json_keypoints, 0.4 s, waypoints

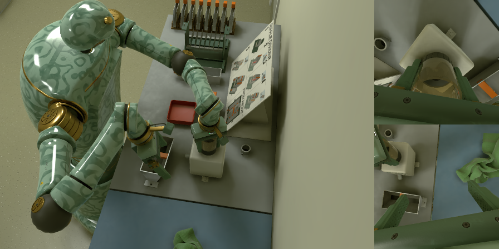R 421 -268 291, 40 6 -91, 30 -95 7, 110. L 530 -91 133, 1 1 -100, -89 -46 -1, 57. Base. Camera 616 -854 1238, -13 60 -79, 98 18 -2
{"right": {"points": [372.9, -275.3, 400.5, 401.1, -206.2, 286.3, 440.6, -329.7, 295.3]}, "left": {"points": [528.4, -91.8, 252.5, 495.9, -109.0, 132.0, 564.2, -73.1, 133.1]}, "base": [0.0, 0.0, 0.000]}

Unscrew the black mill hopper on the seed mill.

{"right": {"points": [372.8, -275.0, 400.6, 401.1, -205.9, 286.3, 440.6, -329.4, 295.3]}, "left": {"points": [527.0, -91.4, 252.0, 527.0, -126.4, 131.9, 534.4, -55.9, 132.3]}, "base": [-0.1, 0.0, 0.000]}
